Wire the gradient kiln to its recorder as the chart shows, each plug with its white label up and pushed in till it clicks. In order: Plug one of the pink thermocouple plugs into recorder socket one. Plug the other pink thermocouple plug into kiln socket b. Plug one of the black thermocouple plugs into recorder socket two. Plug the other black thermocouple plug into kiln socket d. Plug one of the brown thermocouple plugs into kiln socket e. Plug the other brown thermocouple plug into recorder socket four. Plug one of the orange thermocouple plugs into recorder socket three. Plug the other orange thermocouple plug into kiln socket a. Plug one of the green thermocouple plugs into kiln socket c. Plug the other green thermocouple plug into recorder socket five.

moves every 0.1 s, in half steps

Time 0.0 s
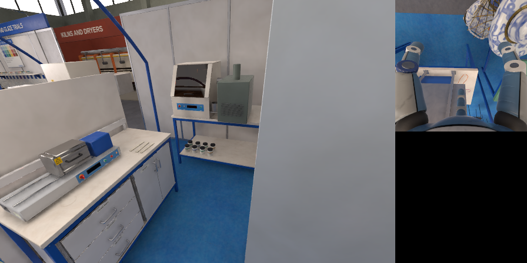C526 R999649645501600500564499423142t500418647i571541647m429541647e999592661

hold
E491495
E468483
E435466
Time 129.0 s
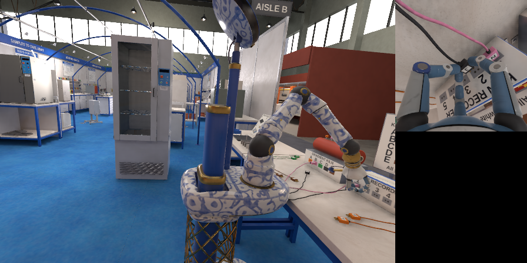C511 R707607461544589511584455530017t500490633i522510646m486502644e628496484

R514506503
hold
hold
hold
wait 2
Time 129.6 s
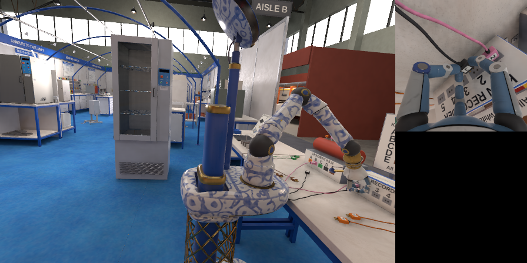C511 R708608461544589510584455530017t500490633i522510646m486502644e629497484

R504498500498500498500
R508498501
R510498503498498500500
R512498503
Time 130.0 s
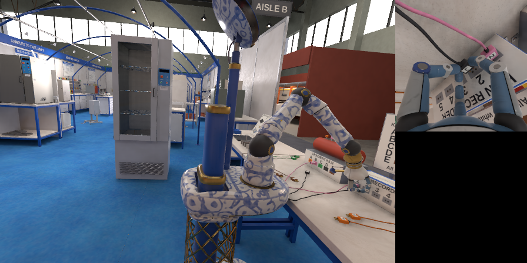C511 R710608461545589510584455531017t500490633i522510646m486502644e629497485

R512498503498498500500
R510498501
R510498501
R508500501
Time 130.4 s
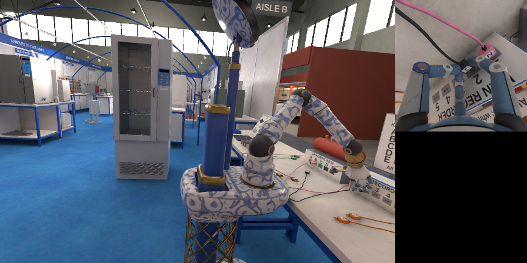C511 R712607461545589509583455532017t500490633i522510646m486502644e630498485

R508500501500502500500
R510498501500504502500
R512500501500506502500
R512500501500506502500
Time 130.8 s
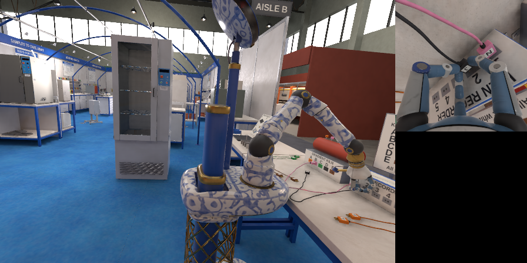C511 R714607461544590508585456529017t500489633i522509646m487502643e631500487

R512500503i485499495
R514500503500504500500
R516500503500506500500t500502499
R518500503500506502500i485501496m515499493
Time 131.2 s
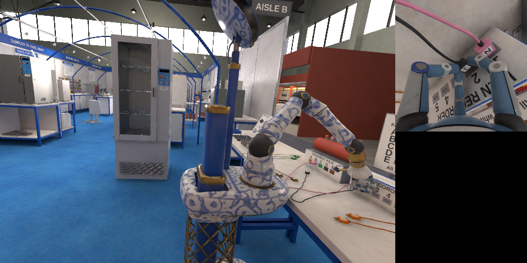C511 R715607462543590507586457527017t500487633i523507646m487501643e631501488

R518500503500504502500
R520500502500504500500
hold
R508502501500498498500
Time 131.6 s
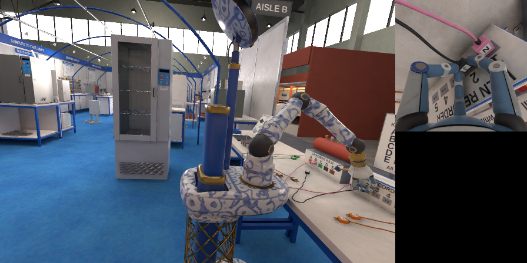C511 R716607462542591506587458525018t500487634i523507646m487500643e632502489

R502502500500496496500
R498502500500496496500
R494500500500496498500
R492500499
